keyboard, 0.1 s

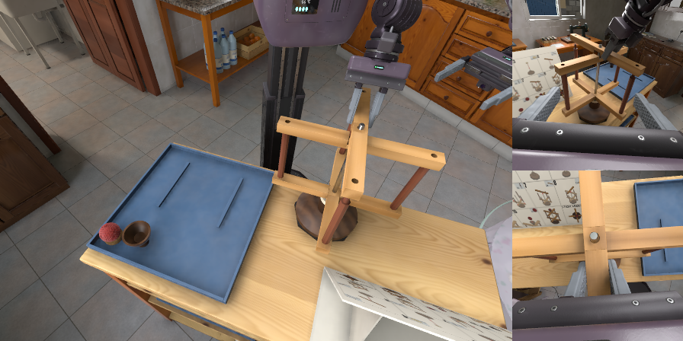R 229 360 443, -15 88 -45, -95 0 32, 30. L 472 330 517, -87 26 -41, -43 0 90, 110. Base. Camera 690, 1 77 64, 100 -1 0

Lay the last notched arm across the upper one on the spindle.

R> f2 x30
